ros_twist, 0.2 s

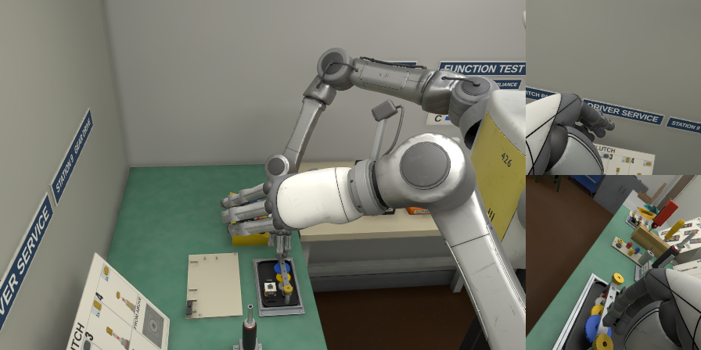R 534 -174 885, 2 4 -100, -2 100 4, 31, tips 15 27 134, 26 74 136, 7 74 135, -11 44 71. L 587 265 1394, 34 -66 -67, -90 -44 -3, 104, tips 9 10 133, 25 -112 135, 7 -113 135, -11 -113 131. Camera 600 762 1776, 0 -83 -56, -100 -2 4

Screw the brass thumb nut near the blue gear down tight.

right_twist: {linear: {x: 0.005, y: 0.002, z: -0.003}, angular: {x: 0.01, y: -0.03, z: 2.20}}
right_gripper: {position: 0.031}
right_thumb: {thumb_x: 0.000, thumb_y: 0.000, thumb_z: 0.000}
right_index: {index_x: 0.000, index_y: 0.000, index_z: 0.000}
right_middle: {middle_x: 0.000, middle_y: 0.000, middle_z: 0.000}
right_ring: {ring_x: 0.000, ring_y: 0.000, ring_z: 0.000}
left_twist: {linear: {x: 0.000, y: 0.001, z: 0.000}, angular: {x: 0.00, y: 0.00, z: 0.00}}
left_gripper: {position: 0.104}
left_thumb: {thumb_x: 0.000, thumb_y: 0.000, thumb_z: 0.000}
left_index: {index_x: 0.000, index_y: 0.000, index_z: 0.000}
left_middle: {middle_x: 0.000, middle_y: 0.000, middle_z: 0.000}
left_ring: {ring_x: 0.000, ring_y: 0.000, ring_z: 0.000}
